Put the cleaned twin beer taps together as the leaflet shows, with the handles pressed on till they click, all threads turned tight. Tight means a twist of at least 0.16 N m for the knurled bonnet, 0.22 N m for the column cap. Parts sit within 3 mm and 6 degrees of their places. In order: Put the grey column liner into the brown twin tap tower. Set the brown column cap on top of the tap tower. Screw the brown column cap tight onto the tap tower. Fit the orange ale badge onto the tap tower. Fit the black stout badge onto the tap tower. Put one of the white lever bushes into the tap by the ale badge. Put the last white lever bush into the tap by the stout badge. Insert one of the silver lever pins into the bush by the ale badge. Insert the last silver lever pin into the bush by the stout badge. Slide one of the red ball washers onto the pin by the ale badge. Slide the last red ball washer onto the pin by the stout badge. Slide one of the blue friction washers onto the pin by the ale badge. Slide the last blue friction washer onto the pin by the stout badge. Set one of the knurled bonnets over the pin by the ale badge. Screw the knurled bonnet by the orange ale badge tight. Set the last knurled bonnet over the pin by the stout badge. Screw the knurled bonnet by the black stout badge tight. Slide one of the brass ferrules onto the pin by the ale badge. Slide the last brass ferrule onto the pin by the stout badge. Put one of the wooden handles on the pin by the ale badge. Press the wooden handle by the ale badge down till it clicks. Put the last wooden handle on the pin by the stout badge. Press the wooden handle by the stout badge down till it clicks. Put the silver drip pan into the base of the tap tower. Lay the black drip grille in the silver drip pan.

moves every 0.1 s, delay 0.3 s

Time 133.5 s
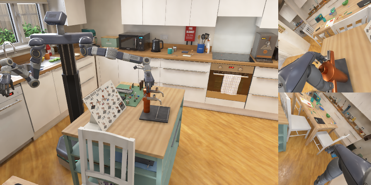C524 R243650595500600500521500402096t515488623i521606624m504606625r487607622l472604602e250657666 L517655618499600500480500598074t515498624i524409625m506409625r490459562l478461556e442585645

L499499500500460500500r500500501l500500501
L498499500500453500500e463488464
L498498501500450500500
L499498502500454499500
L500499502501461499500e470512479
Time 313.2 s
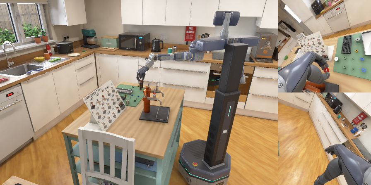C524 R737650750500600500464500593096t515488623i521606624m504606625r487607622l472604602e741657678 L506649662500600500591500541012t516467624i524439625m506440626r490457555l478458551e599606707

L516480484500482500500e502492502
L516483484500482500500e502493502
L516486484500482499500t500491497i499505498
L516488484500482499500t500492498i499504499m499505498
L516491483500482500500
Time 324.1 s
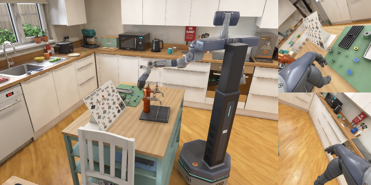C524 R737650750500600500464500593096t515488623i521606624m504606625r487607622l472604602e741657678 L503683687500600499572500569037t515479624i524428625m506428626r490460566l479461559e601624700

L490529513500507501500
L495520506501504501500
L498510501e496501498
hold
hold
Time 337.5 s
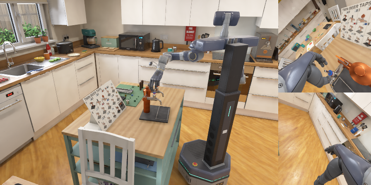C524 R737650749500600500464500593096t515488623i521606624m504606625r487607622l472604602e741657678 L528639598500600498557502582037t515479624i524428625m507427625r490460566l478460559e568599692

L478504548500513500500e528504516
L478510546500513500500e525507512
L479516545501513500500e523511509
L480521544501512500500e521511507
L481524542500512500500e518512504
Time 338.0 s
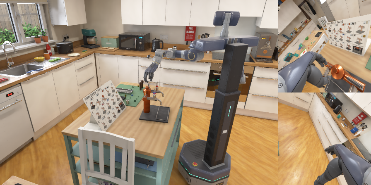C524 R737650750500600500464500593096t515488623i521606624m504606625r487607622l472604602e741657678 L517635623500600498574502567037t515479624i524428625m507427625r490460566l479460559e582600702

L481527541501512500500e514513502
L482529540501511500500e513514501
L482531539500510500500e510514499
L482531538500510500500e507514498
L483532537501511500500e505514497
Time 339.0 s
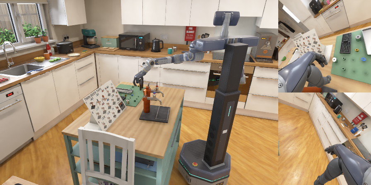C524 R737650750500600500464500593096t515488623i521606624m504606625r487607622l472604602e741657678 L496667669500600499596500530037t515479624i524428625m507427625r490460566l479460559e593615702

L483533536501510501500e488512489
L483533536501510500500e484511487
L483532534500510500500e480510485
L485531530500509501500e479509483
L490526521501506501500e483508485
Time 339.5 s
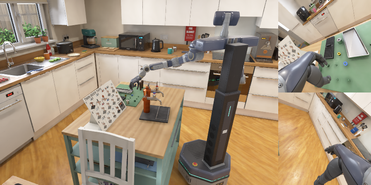C524 R737650750500600500464500593096t515488623i521606624m504606625r487607622l472604602e741657678 L486687690500600500599500511037t515479624i524428625m507427625r490460566l479460559e587621696

L495520510e489507488
L498510502500501501500
hold
hold
L501499499
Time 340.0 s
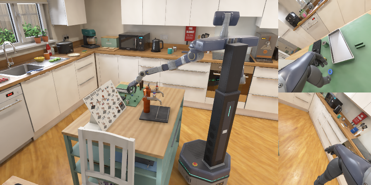C524 R737650750500600500464500593096t515488623i521606624m504606625r487607622l472604602e741657678 L480701702500600500600500499037t515479624i524428625m507427625r490460566l479460559e580625689

L500501499
L500506499
L500511498
L500512499
L500511499
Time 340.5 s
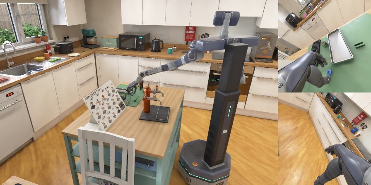C524 R737650750500600500464500593096t515488623i521606624m504606625r487607622l472604602e741657678 L480702702500600500600500499037t515479624i524428625m507427625r490460566l479460559e579626689

L501507499
hold
hold
hold
hold
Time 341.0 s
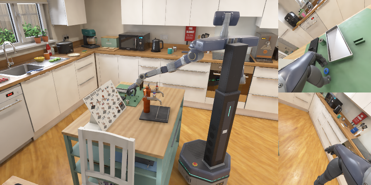C524 R737650750500600500464500593096t515488623i521606624m504606625r487607622l472604602e741657678 L480708702500600500600500499037t515479624i524428625m507427625r490460566l479460559e578628686

L501498499
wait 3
Lt500495500i500505500m500504500
hold
Lt500495500i500505500m500504500
Lt500496500i500506500m500505500
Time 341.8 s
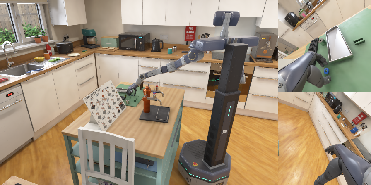C524 R737650750500600500464500593096t515488623i521606624m504606625r487607622l472604602e741657678 L480708702500600500600500499033t515477624i524430626m507429625r490460566l479460559e578628686

Lt500496500i500505500
Lt500496500i500506500m500505500
Lt500496500i500506500m500505500
Lt500496500i500506500m500505500
Lt500498500i500506500m500505500
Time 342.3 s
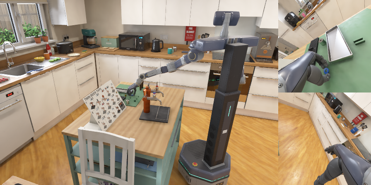C524 R737650750500600500464500593096t515488623i521606624m504606625r487607622l472604602e741657678 L480708702500600500600500499020t515471624i524437626m507435625r490460566l479460559e578628686

Lt500501500i499501500m500505500
Lt500496499i499503499m500501500
Lt501490497i499504498m500501498r500500498l500500499
Lt501487496i499505498m499502498r500500497l500500497
Lt501490498i499504499
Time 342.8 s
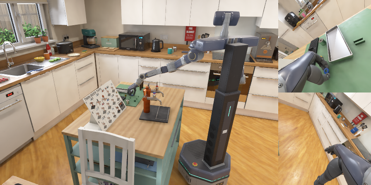C524 R737650750500600500464500593096t515488623i521606624m504606625r487607622l472604602e741657678 L480707702500600500600500499015t515471625i524442626m507441626r490460566l479460559e578628686

Li499505499r500500497
Lm500504499r500500497l501499498
L500498499i499506498l501499498
L500497499r500500497l500499498
L501491499501499500500t501490497l500500498
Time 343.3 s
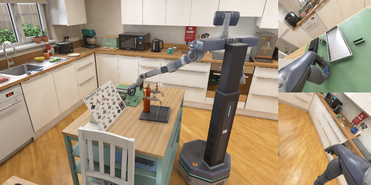C524 R737650750500600500464500593096t515488623i521606624m504606625r487607622l472604602e741657678 L480708702500600500600500499013t515468624i524442626m506439625r490460562l479460556e578628686

L501480498r500499497l500500498
L505468494500497500500t501489497l500499498e512487518
L511458487500492500500r500499498l500499498e520485523
L518456481500487500500i498506498m500504498r500499498e526487522
L521457476500483500500t501488497i498507498m500505498e526489519
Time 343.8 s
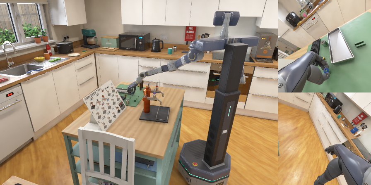C524 R737650750500600500464500593096t515488623i521606624m504606625r487607622l472604602e741657678 L481699701500600500600500502012t515468624i524442626m506440625r490459558l479459553e581625691

L522460473500482499500e523488516
L523461472499481499500r499499499e520489513
L522461472499481499500i499507497e518488511
L522461472500481500500e515489509
L522461472500481500500e512487508
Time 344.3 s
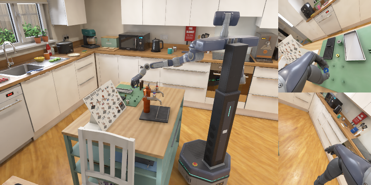C524 R737650750500600500464500593096t515488623i521606624m504606625r487607622l472604602e741657678 L492676689500600501595500532012t514468625i524442626m506440625r490458556l478458551e595618701

L522461472499481499500e509485508
L521462472499481499500
L521462472499481500500
L521463472500481500500
L522466471500481499500e499485504
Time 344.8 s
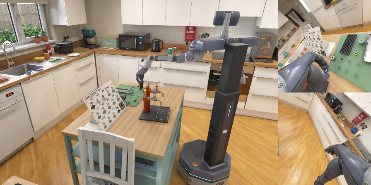C524 R737650750500600500464500593096t515488623i521606624m504606625r487607622l472604602e741657678 L504655674500600500578500563012t514468625i524443625m506440625r490458556l478458551e602611706

L522469471499481499500t503488496e500486504
L521472472499481500500
L521477472500481500500
L522482472500481499500
L521486473499482499500e494494500
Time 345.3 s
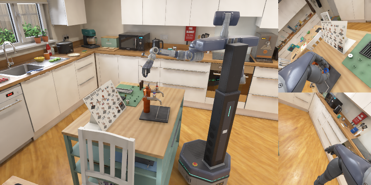C524 R737650750500600500464500593096t515488623i521606624m504606625r487607622l472604602e741657678 L517637659499600500551500586012t515468624i524442625m506440625r490458556l478458551e602604708

L521490473499482500500
L522495472500481500500
L522499472500481500500
L521500473500482499500e491501498
L520502474500483499500e489499497
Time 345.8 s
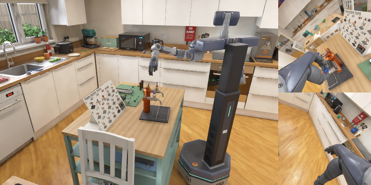C524 R737650750500600500464500593096t515488623i521606624m504606625r487607622l472604602e741657678 L529631644500600500517500599012t515468624i524442625m506440625r490458556l478458551e599602708

L516507479500486500500
L510514487499492500500
L505513493500496500500
L502506497
hold
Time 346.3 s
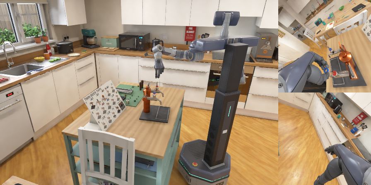C524 R737650750500600500464500593096t515488623i521606624m504606625r487607622l472604602e741657678 L539634633500600500489500599012t515468624i524442625m506440625r490458556l478458551e596605706

L500500499
hold
hold
hold
L499501499
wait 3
L499501499500500496500t501489497
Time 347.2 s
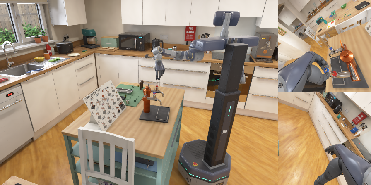C524 R737650750500600500464500593096t515488623i521606624m504606625r487607622l472604602e741657678 L539636633500600500488500599012t515468624i524442625m506440625r490458556l478458551e595606706

L498502499500500492500
L497503499501500489500
L496504498502500486500
L495505498502500484500e477491493
L495505499501501484500e478492492
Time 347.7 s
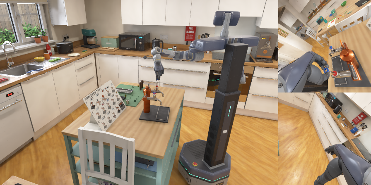C524 R737650750500600500464500593096t515488623i521606624m504606625r487607622l472604602e741657678 L538637633511599500488501599012t515468624i524442625m506440625r490458556l478458551e591605705

L496505499501501484500e479495491
L497506499502500484500
L496505499502500485500
L496505498502500486500
L498504498501500489500
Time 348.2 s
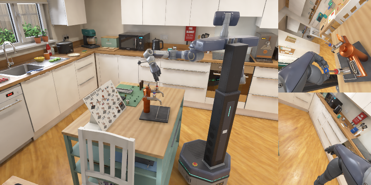C524 R737650750500600500464500593096t515488623i521606624m504606625r487607622l472604602e742657678 L537639633540591503489501599012t515468624i524442625m506440625r490458556l478458551e579601700

L499503499501500492500
L500503500
L501502499
L502501499
L503500499500500500500
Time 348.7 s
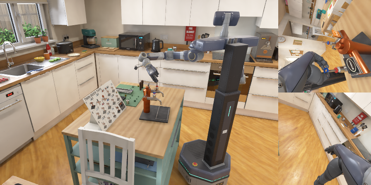C524 R737650750500600500464500593096t515488623i521606624m504606625r487607622l472604602e742657678 L536641632557582505489501599012t515468624i524442625m506440625r490458556l478458551e572602695

L503500500
L503500500
hold
L502499499500500502500
L503499499499500508500e512499508
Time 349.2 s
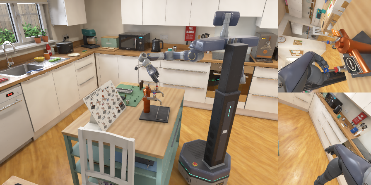C524 R737650750500600500464500593096t515488623i521606624m504606625r487607622l472604602e742657678 L537642633557582505489501599012t515468624i524442625m506440625r490458556l478458551e573603696

L504499499498500515500
L505499500498500519500
L505499500498500520500e527505513
L504499499498500519500e526506511
L503501499498500519500e527509509
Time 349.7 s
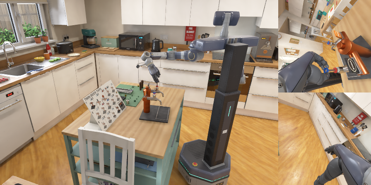C524 R737650750500600500464500593096t515488623i521606624m504606625r487607622l472604602e741657678 L538642633539592503489501599012t515468624i524442625m506440625r490458556l478458551e580604700

L503502499497500519500
L503502499498500517500
L502501499499500510500
hold
L499500499500500501500
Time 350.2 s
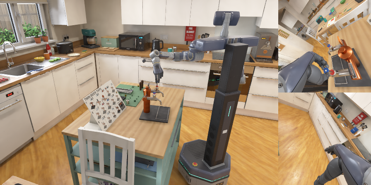C524 R737650750500600500464500593096t515488623i521606624m504606625r487607622l472604602e741657678 L538643633504600499488502599012t515468624i524442625m506440625r490458556l478458551e596609705

hold
hold
L501507499
L501513499e504504500
L501515499
